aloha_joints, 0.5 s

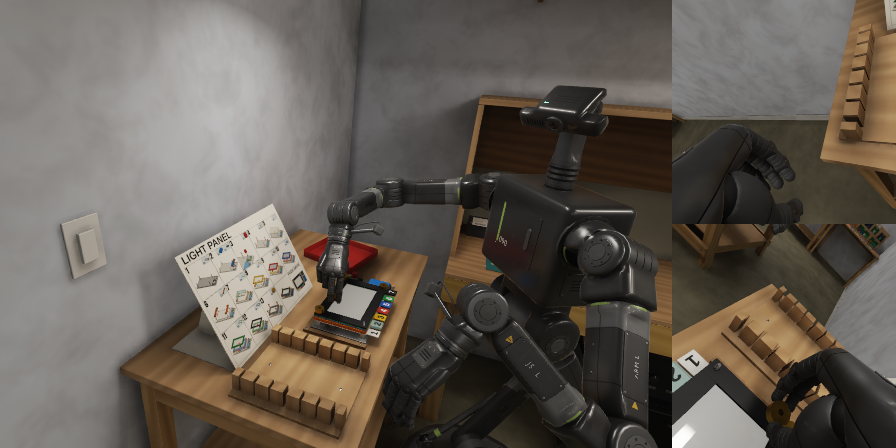R joints 76 37 -79 91 91 -57 -22, 498 -72 99, 1 0 -100, 33 95 0, 17, tips 15 32 124, 24 64 125, 6 63 125, -10 42 56, -22 42 51. L joints 23 40 -6 125 29 -104 36, 433 321 124, 0 0 -100, -97 -24 0, 18, tips 15 -30 125, 21 -63 125, 4 -64 126, -13 -64 121, -27 -65 109. Torso joints 358. Base. Camera 651 786 656, -15 -92 -37, -99 14 6
[0.402, 0.695, -0.107, 2.178, 0.514, -1.814, 0.621, 0.19, 0.015, -0.030, 0.125, 0.021, -0.063, 0.125, 0.004, -0.064, 0.126, -0.013, -0.064, 0.121, -0.027, -0.065, 0.109, 1.323, 0.648, -1.381, 1.594, 1.590, -0.995, -0.381, 0.17, 0.015, 0.032, 0.124, 0.024, 0.064, 0.125, 0.006, 0.063, 0.125, -0.010, 0.042, 0.056, -0.022, 0.042, 0.051, 0.358, 0.000, 0.000, 0.000]

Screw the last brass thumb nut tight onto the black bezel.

[0.402, 0.695, -0.107, 2.178, 0.514, -1.815, 0.621, 0.19, 0.015, -0.031, 0.125, 0.021, -0.063, 0.125, 0.004, -0.063, 0.126, -0.013, -0.064, 0.121, -0.027, -0.065, 0.109, 1.299, 0.503, -1.380, 1.562, 1.804, -1.170, -0.872, 0.02, 0.017, 0.048, 0.118, 0.022, 0.055, 0.122, 0.005, 0.055, 0.121, -0.010, 0.042, 0.056, -0.021, 0.042, 0.051, 0.358, 0.000, 0.000, 0.000]
